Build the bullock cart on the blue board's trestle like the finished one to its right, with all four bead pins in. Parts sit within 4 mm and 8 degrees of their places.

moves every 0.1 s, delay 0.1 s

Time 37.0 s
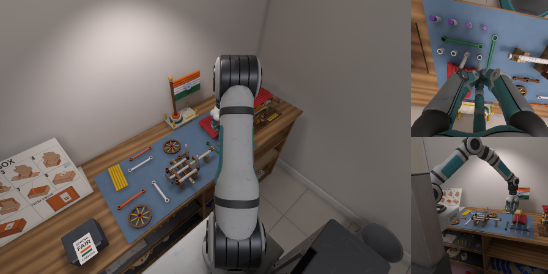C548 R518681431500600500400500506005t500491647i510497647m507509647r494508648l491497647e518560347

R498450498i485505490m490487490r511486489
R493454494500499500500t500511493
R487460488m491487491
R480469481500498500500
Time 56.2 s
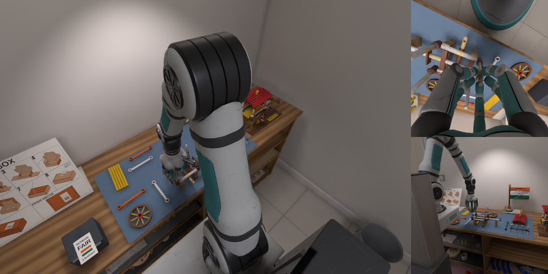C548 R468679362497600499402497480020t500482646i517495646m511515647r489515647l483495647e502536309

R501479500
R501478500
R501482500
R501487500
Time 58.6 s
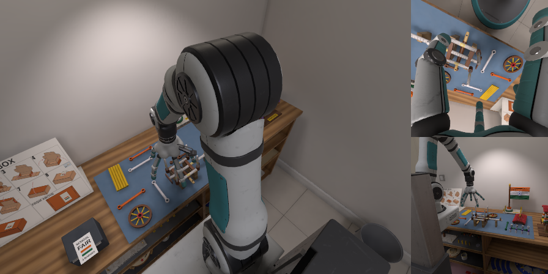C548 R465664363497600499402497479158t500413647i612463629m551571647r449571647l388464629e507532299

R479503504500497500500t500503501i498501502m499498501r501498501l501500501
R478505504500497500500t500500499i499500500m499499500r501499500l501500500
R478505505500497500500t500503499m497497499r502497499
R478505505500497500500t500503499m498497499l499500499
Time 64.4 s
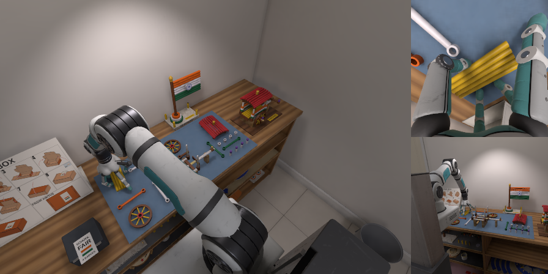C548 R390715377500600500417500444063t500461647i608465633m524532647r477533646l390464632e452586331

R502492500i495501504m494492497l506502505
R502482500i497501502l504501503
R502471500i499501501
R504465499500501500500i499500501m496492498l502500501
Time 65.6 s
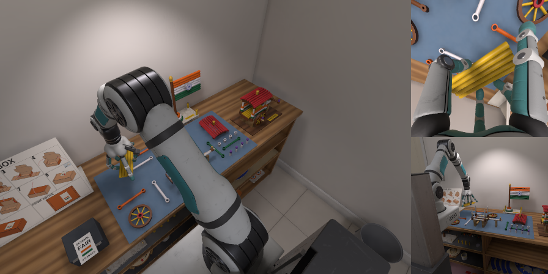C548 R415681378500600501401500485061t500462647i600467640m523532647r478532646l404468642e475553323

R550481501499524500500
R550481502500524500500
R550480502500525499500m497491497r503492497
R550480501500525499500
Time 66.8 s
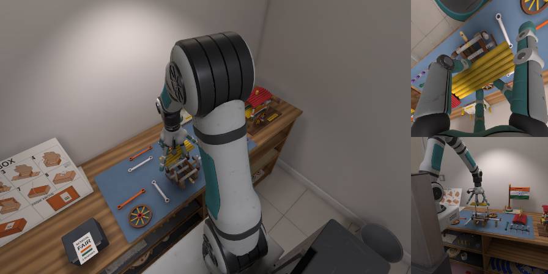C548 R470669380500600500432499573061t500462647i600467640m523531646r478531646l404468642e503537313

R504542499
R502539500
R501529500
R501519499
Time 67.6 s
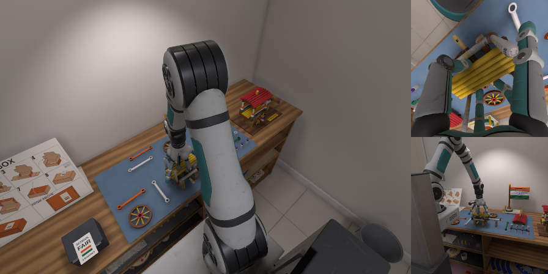C548 R472692380501600500435500576061t500462647i600467640m523531646r478531646l404468642e496546327

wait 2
R501501498500500502500
R501502498
R501504499
R501505499500500501500
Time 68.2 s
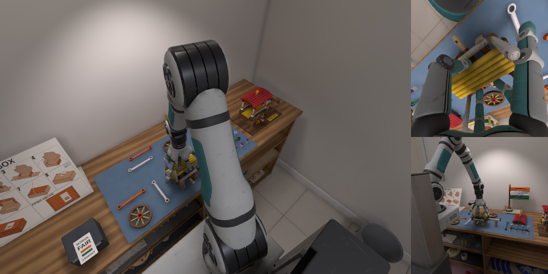C548 R472693380499600500435499576061t500462647i600467640m523531646r478531646l404468642e497546328

R501505499
R501505500
R501503500
R501502499t500509497m498494498r501494499l497499498
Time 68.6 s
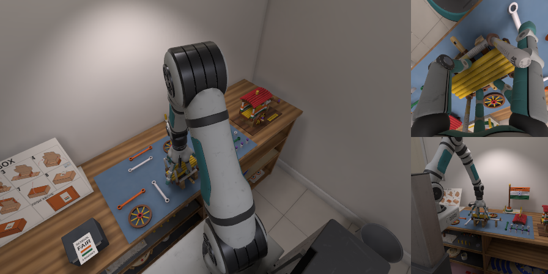C548 R472696380498600500435499576061t500462647i600467640m523531646r478531646l404468642e496547330

R501501499t500503499m499498499r500498499l499500499
R500501500t500499500m501500500r500501500l499500500
R500501500m501500500
Rm501501500r499501500
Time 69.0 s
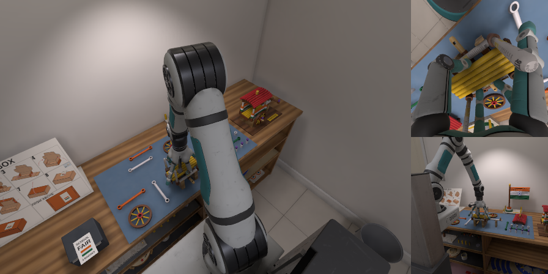C548 R472696380498600500435499576063t500461647i600467640m524532646r477532646l405469643e496548330

Rt500499500
Rt500496500i502500499m502503500r497502500l498499499
Rt500495500m502503500r497503500
Ri504499497l496499497
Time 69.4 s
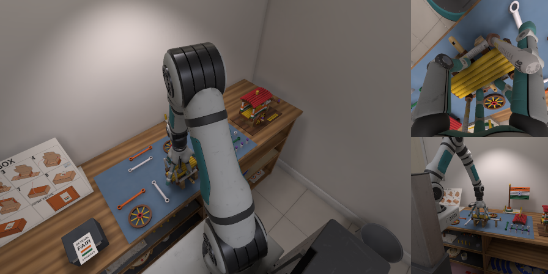C548 R472697380498600500435499576067t500459647i600467640m525533646r476533646l403468642e496548330

R501498499t500499500i505498496r499501500l493498495
R501490499i507497494l491497493
R501479500i507498494l494498495
R501466499i507498494l491497493
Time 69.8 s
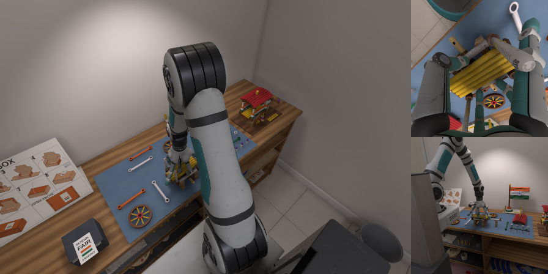C548 R472694380498600500435499576073t500455647i605466636m526535646r474536646l397466638e497545327

R500457498i507498494
R496458495499502500500i507498494l492498493
R492464492498503499500t500502499i504499496m499499500r501499500l494498494
R489474491497504499500t500503499m498499500
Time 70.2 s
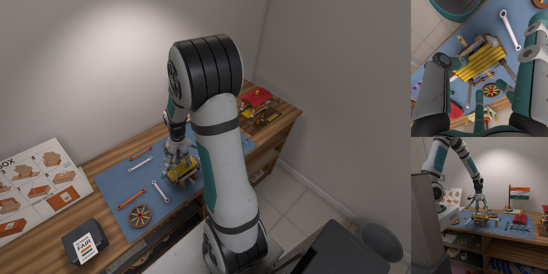C548 R471678379498600500436499577073t500455647i611464631m526536646r474536646l392465634e501539318

R488482490497505499500t500506498i499500501m497496499r503496499l498499498
R487488489497505500500t500502500i502499498m498498500r501499500l496499496
R486491487497505500500t500503501i503499497m497497501r502497501
R484493486497506499500t500502501m498497501r502497501
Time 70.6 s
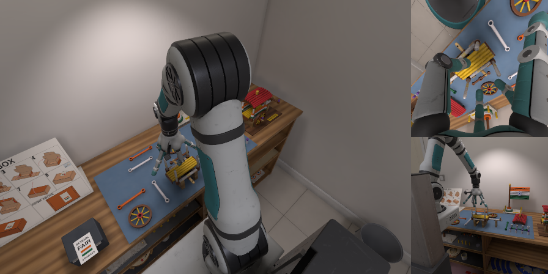C548 R466670374499600496441503581065t500460645i610464632m524533646r476533646l392465633e501537312

R483496484497507499500t500504500m497496500
R481498482496507499500t500505500m497496500r503496500
R480499482496507499500t500502499m498498499r501498499
R479499482496507499500t500505498i500500499m497495498r503495498l497499498
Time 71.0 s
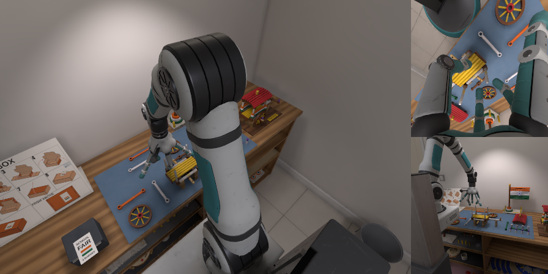C548 R458668367501600491450508586057t500464646i610464631m521529647r478530647l392465633e499537310

R479499482496508499500t500502500i502499498m498497500r502498500l495498496
R480499482496508499500t500502501i503499497m498497501r502498501
R480500482496508499500t500503502m498497501r502497501
R480500482497507499500t500503501m497496500r502496500
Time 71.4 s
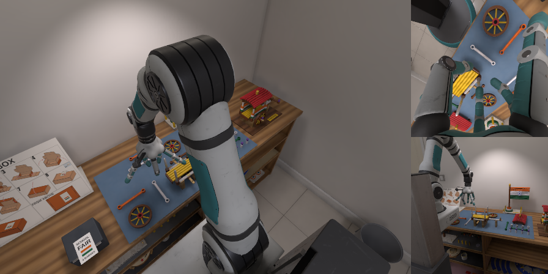C548 R447668358502599485462515591049t500468646i610464632m518525647r481527647l388464630e494538309

R480499482497507498500t500505500m497495500r503496500
R481500482496507498500t500506500m497496500r503496500
R482502483496507499500t500505500m497496500r504495500
R484504486497506499500t500505500m497496500
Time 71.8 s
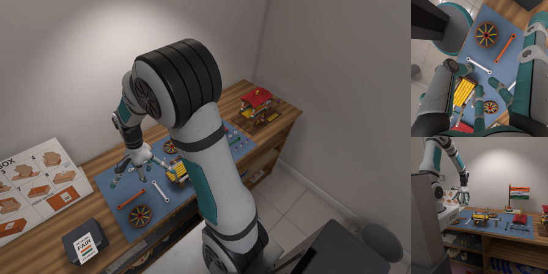C548 R439668351503598480472520594038t500473647i610464632m515521647r483523647l388464630e491539309

R486507487498505499500t500505500m497496500r503496500
R488510488498505499500t500505500m497495500r503496500
R489514490498505499500t500505500r503496500
R490522491498504499500t500502499m498498499r501499499l499500499
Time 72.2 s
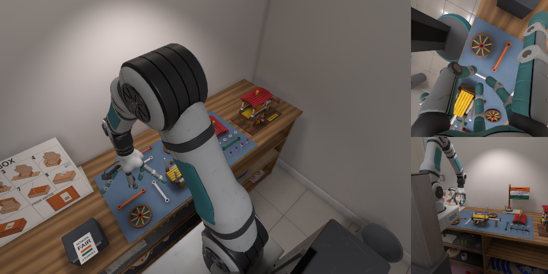C548 R432671345504597477480524595026t500479647i610464632m512516647r487518647l388464630e486541310

R491531492498503499500t500505498i501500499m496496498r503496498l501500500
R495542495t500501500i503499497m499499500r501500500l499500499
R499548498t500503499i502499498m498497499r502497499
R501547499t500499501i504499496m501501501r500500501l497499498
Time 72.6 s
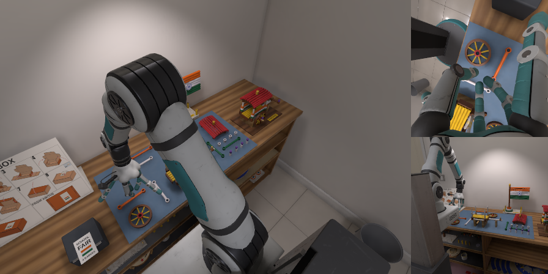C548 R428688341505596474485527595017t500484646i610464632m509513646r490515646l391464633e474551318

R502541500500501501500l496499496
R502531500t500498501l497499497
R502520500i503499497m501501500
R501509500
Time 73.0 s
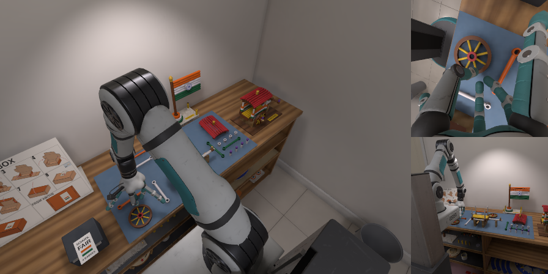C548 R428704341504596473486527595018t500483647i610464632m510513647r490515647l388464630e468558323

hold
Ri503499497
hold
Ri503499497
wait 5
R501507500500498500500
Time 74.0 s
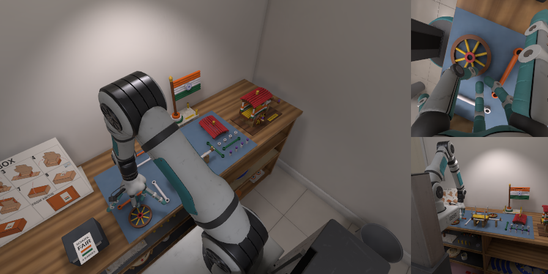C548 R428706341504596474486527595019t500482647i611464631m510514647r490515647l387463629e467559324

R501516500500497500500
R501518500500498500500
R501514500500499500500t500502500i501499499m499499500r501498500
R502508499t500505500m497496500r503496500
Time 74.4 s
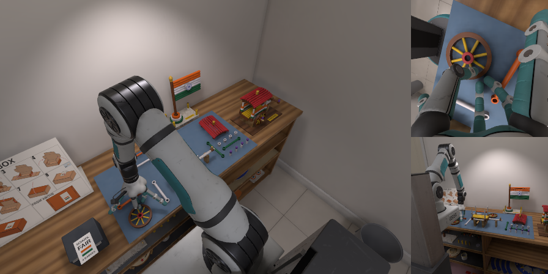C548 R428712341505596474483527595019t500482647i612464630m510514647r490515647l387463629e464563326

R502504499t500505500r503496500
Rt500505500i501500499m497496500r503496500
R501501500t500505500m497496500r503496500
Rm497496500r503496500
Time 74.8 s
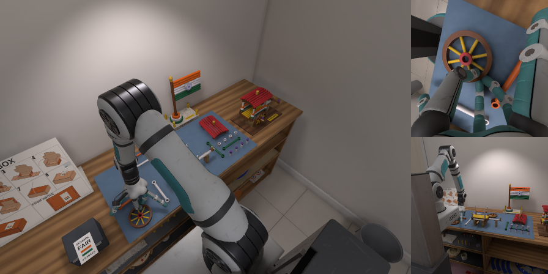C548 R428715341505596474483527595009t500488647i612463630m507510647r492510647l387463629e463565327

Rt500503498m499499499r502499499l501500501
Rt500506495i500500499m498497497r503498497l503501503
Rt500510494i497501503m496495496r505496496l506502505
R502499499i494502505m495494496r505495496l506502505
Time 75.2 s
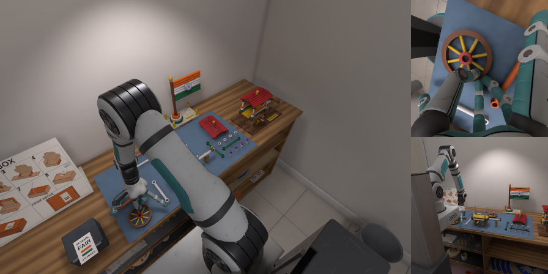C548 R428715341505596474483526595006t500488647i610464631m507509647r493509647l388463629e463565327

R502490499t500509495i494502505l506502505
R501479500i494502504r505494496l506502505
R501467500i495502504l506502505
R501457500i496501503l506502504
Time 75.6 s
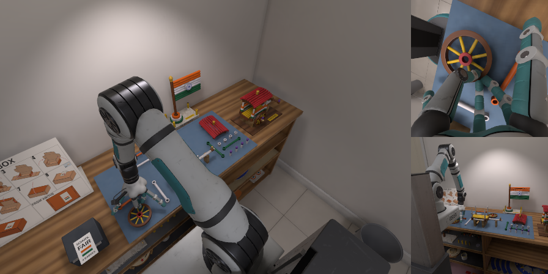C548 R428710341505596474483526595006t500490646i603466638m507509647r493509646l395466636e465562325

R501450500i495502503l506502504
R501448501i499500501
R502450505503501498500i499500500l505502503
R503454512507502495500i498501501
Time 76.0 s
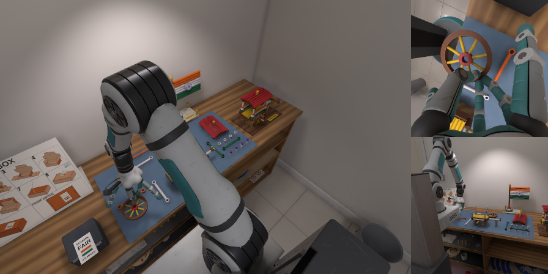C548 R428687342505597475483526595006t500490646i599468641m507509647r493509646l402468641e477547315

R504463521513504492500
R505474530518505489500i496501502l503501501
R506485538523506486500
R506494543527508485500i497501502l503501501
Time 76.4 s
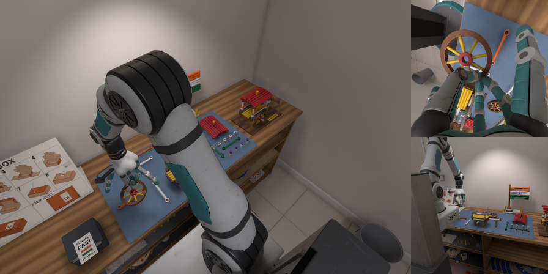C548 R429674351514599492490509599006t500490646i596469642m507509647r493509646l406470643e480543310

R506499545529508486500i497501502l503501502
R507501546531507488500
R508501545532506489500t500508496i499500500m495494495
R508502545532505490500
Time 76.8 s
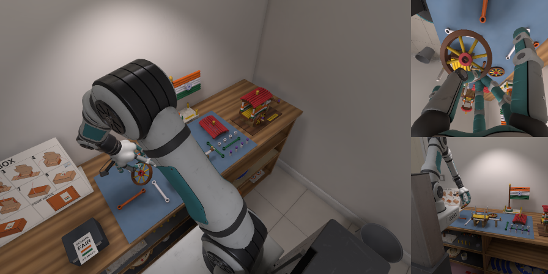C548 R432672372535589530500468595006t500490646i592470644m507509647r493509646l410471645e473548311

R507503545533504492500
R507503546533503493500i498501501l500500499
R508508544533502494500
R508514542531500495500
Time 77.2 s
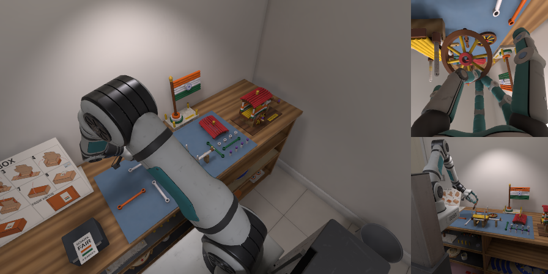C548 R435672396549556567499423564006t500490647i591470644m507509646r493509646l411471645e460562319

R507524535526499496500
R506532526520499498500
R505537515513499498500
R504537507506500499500
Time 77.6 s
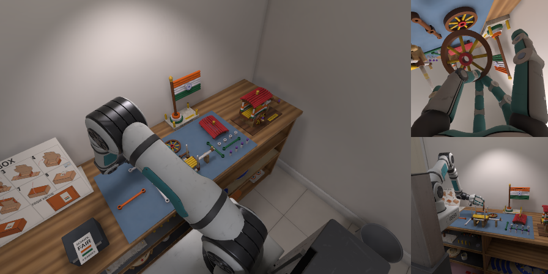C548 R437680409551529581496407536006t500490647i590471645m507509646r493509646l411471645e453577326

R503530502
R502521500
R502511500500499500500
hold
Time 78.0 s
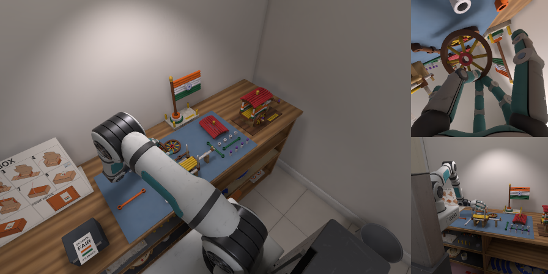C548 R438693411552524582495405530006t500490647i590471645m507509646r493509646l410471645e449590330

hold
hold
R502501499501500498500t500511493m493492494r508492493
R502503499503500497500t500509495m494494496r506494495
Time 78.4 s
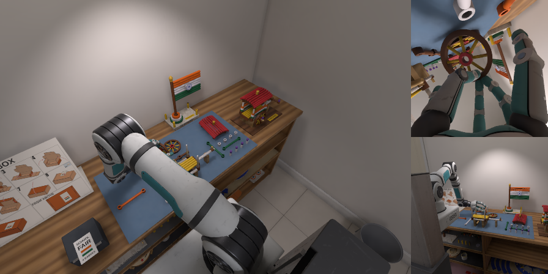C548 R438694411551523583495405530006t500490647i590471645m507509646r493509646l410471645e449591330

R501503500502499498500t500503499m498498499r502498499
R501501500t500499500m501500500r499500500
Rt500499500r499500500
Rt500499500m501501500r499501500
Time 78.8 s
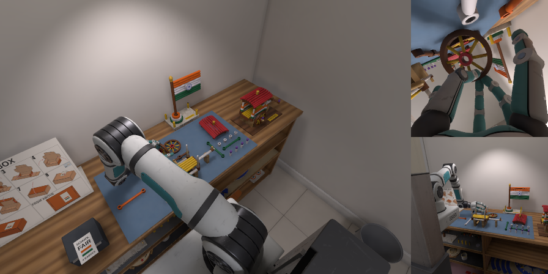C548 R438695411551520584492404528008t500489647i590471645m507510647r493510647l410471645e448594330

Rt500499500
R502499500499501500500i501500499m500501499l498499499
R502498501494501504500t500496499m502503499r498503499
R502496501488502509500t500499500i508497496m501501500r500501500l493498496
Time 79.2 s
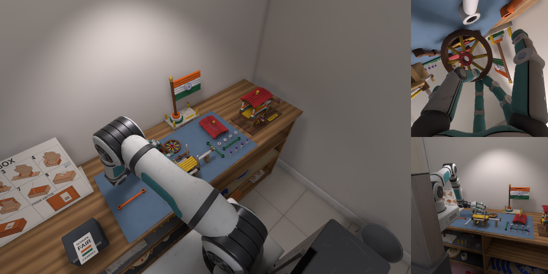C548 R438695411551522583493405530010t500487647i590471645m508511646r492511647l410471644e448594330

R502494502483502514500t500496500i509497495m503503500r498503500l492497496
R503494502479503517500t500495500i513495491m503504500r497504500l489497494
R505495503477504517500t500495500i512496491m502503500l489497493
R504496503476503517500i511497492l489496492
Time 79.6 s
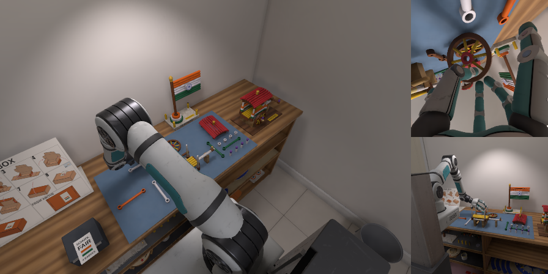C548 R438694412546554571513417554020t500482647i601467638m511514646r490514646l399467639e455580330

R504496503477503518500i507498494m501501501l490497492
R505495503477504518500i505498496
R506497503477503518500l496499497
R506498504478503517500i502499498l498499498
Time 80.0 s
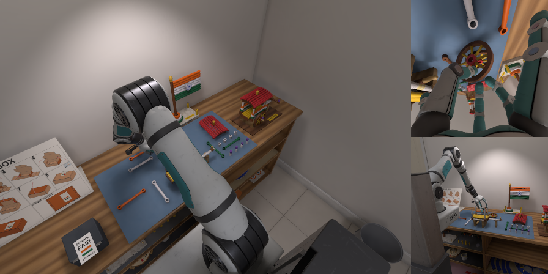C548 R440694412528587540537452580023t500480647i612463630m512516647r488516646l388464630e470566335

R506498503478503516500
R506499502478503516500
R506500502481503515500
R505500501484502513500t500501500m499499500
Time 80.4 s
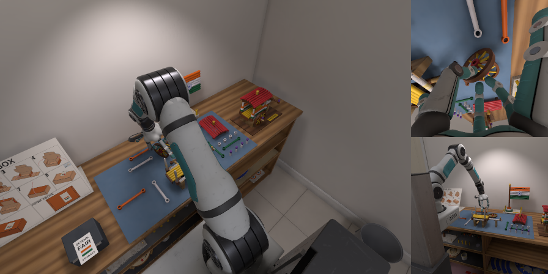C548 R441694413510599513547484587024t500480647i612463629m512516647r488516646l387463629e477565339

R503499500489501508500t500505500m497496500r502497500
Rt500505500
R501499498t500506500m496495500r503497501
R501498498t500505500m496495500r503496500
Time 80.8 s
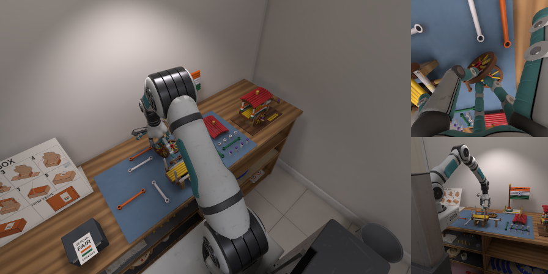C548 R441694412500600500549500587015t500485647i612463629m509512647r490513647l387463629e481567344

R501498499t500506500m496495500r503496500
Rt500500499m499499499
Rt500506496i499501501m497495496r503496497l501500501
Rt500511493i496502504m494491494r505493495l505502505
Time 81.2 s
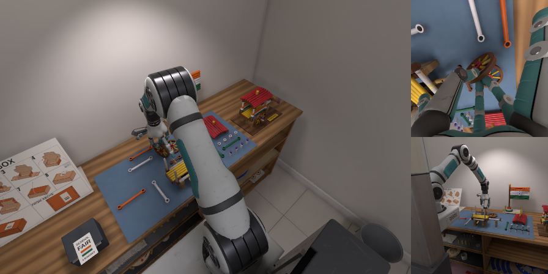C548 R441693412500600500549500587012t500486648i612463629m508511648r492512648l387463629e481567344

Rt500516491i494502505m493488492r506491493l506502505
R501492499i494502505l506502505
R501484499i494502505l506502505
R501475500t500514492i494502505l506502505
